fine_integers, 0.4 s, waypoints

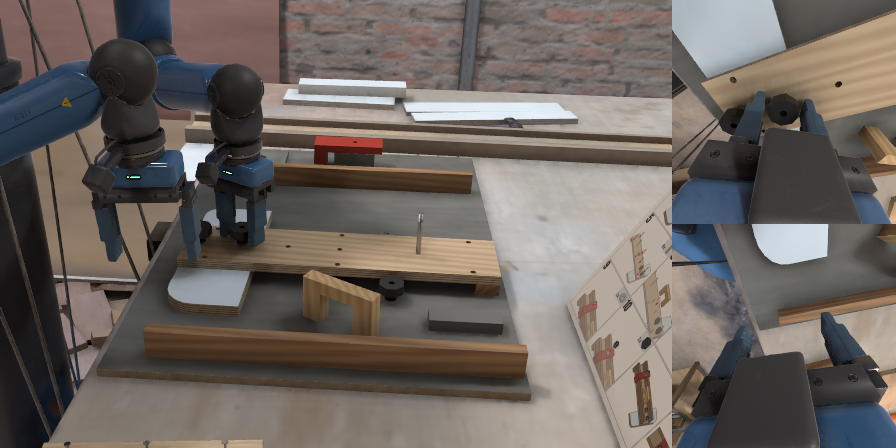R 320 -160 948, 6 2 -100, 95 31 6, 90. L 325 58 867, 0 0 -100, 98 -21 0, 47. Base. Camera 829 -846 1411, -32 83 -46, 93 37 2
32034,-15999,94764,18212,25102,745,9034,32540,5773,86685,24395,19758,17,4678,0,0,0

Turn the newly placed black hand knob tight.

32038,-16006,94760,18212,25102,747,9034,32536,5774,86750,24376,19772,13,2652,9,7,0
